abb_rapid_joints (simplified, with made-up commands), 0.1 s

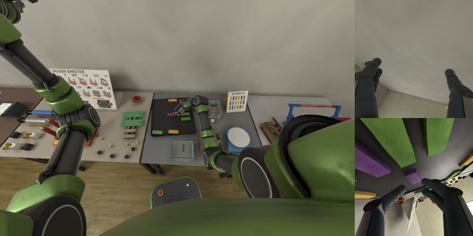R joints 7 13 90 30 -63 -151, 629 -134 46, 8 74 -67, -93 31 22, 31, tips 0 -25 146, 12 24 147, -12 23 147. L joints 11 63 114 -4 -110 -7, 714 346 728, 94 17 28, 26 16 -95, 126, tips 0 75 145, 12 -74 147, -12 -74 147. Torso joints 589. Base. Head -14 57. Camera 103 -16 781, 53 -13 -84, -24 -97 0
T_ROB_R: MoveAbsJ [7.0,13.2,89.5,30.0,-63.1,-150.6], v10, fine, tool0;
T_ROB_R: g_MoveTo 31.4;
T_ROB_R: Set_thumb [0.0,-24.9,145.6];
T_ROB_R: Set_index [11.5,23.8,147.0];
T_ROB_R: Set_middle [-11.5,23.3,146.5];
T_ROB_L: MoveAbsJ [10.8,62.8,114.0,-3.7,-109.9,-6.6], v10, fine, tool0;
T_ROB_L: g_MoveTo 126.1;
T_ROB_L: Set_thumb [0.0,75.2,145.4];
T_ROB_L: Set_index [11.5,-74.1,146.5];
T_ROB_L: Set_middle [-11.5,-74.1,146.5];
Set_torso [588.9];
Set_base [0.0,0.0,0.0];
Set_head [-13.9,57.0];

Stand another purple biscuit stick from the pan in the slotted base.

T_ROB_R: MoveAbsJ [7.1,12.8,87.0,30.9,-60.6,-152.3], v100, fine, tool0;
T_ROB_R: g_MoveTo 31.5;
T_ROB_R: Set_thumb [0.0,-25.0,145.6];
T_ROB_R: Set_middle [-11.5,23.4,146.5];
Set_base [-0.3,-0.1,0.0];
Set_head [-13.7,56.9];
